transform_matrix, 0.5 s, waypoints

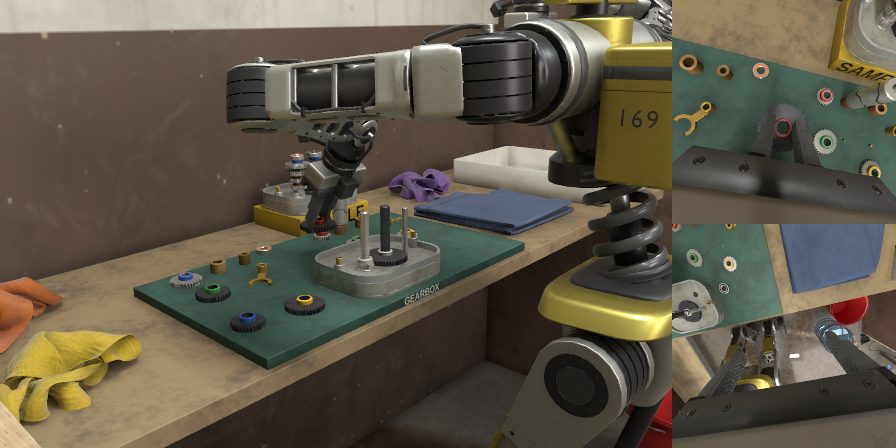R 280 -270 1138, 0 0 -100, 0 -100 0, 110. L 514 70 902, 50 0 -86, 0 -100 0, 24. Base. Camera -356 856 1228, 69 -66 -28, -70 -72 -3
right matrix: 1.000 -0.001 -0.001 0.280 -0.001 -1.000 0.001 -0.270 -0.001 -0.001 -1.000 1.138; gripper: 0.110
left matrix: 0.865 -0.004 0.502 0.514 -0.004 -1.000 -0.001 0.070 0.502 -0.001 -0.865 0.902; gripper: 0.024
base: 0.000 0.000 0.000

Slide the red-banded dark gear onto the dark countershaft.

right matrix: 1.000 -0.001 0.000 0.280 -0.001 -1.000 0.001 -0.270 0.000 -0.001 -1.000 1.139
left matrix: 0.865 0.004 0.502 0.427 0.004 -1.000 0.002 0.066 0.502 0.000 -0.865 0.979; gripper: 0.000
